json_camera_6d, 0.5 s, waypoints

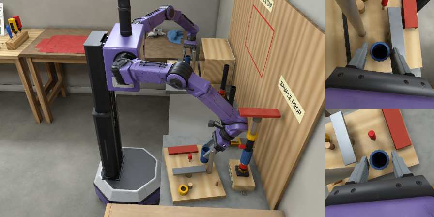R 206 200 1264, -58 63 51, 4 -60 80, 55. L 192 -392 2047, -18 98 5, -96 -19 23, 56. Base. Camera 1808, 1 -80 -60
{"right": {"position": [0.206, 0.200, 1.264], "rotation": [-0.811, -0.486, -0.327, 0.041, -0.604, 0.796], "gripper": 0.055}, "left": {"position": [0.192, -0.392, 2.047], "rotation": [-0.231, 0.008, -0.973, -0.956, -0.188, 0.226], "gripper": 0.056}, "base": [0.000, 0.000, 0.000]}

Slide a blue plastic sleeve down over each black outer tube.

{"right": {"position": [0.207, 0.199, 1.263], "rotation": [-0.812, -0.485, -0.326, 0.041, -0.604, 0.796], "gripper": 0.000}, "left": {"position": [0.193, -0.393, 2.046], "rotation": [-0.231, 0.009, -0.973, -0.956, -0.187, 0.225], "gripper": 0.001}, "base": [0.000, 0.000, 0.000]}
